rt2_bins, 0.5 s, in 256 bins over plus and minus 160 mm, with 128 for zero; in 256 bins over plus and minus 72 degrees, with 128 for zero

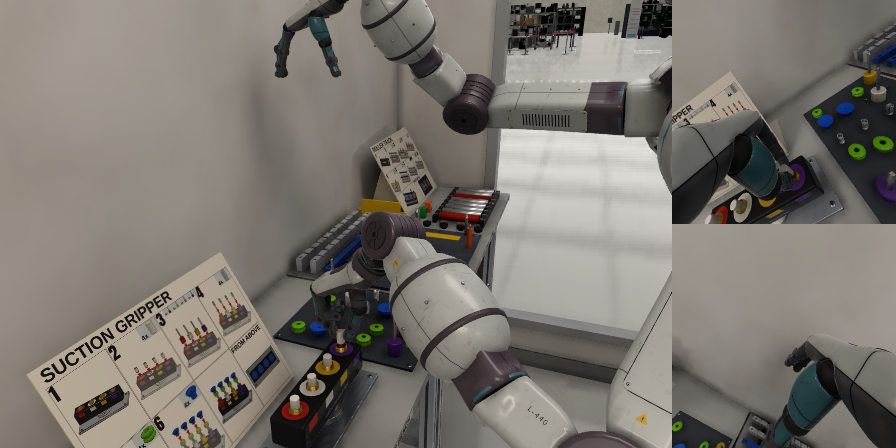R 836 -54 583, 0 0 -100, 100 0 0, 119, tips 21 -14 152, 30 130 154, 6 130 155. L 626 268 120, 0 0 -100, -100 0 0, 2, tips 21 -43 153, 24 -74 155, 9 -56 79. Base. Camera 262 1032 670, 40 -84 -36, -91 -42 -4

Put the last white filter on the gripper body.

0 128 128 128 128 128 128 0 128 128 128 128 128 128 128 128 128 129 128 118 128 128 128 255 127 134 130 127 122 130 128 128 128 128 128 128
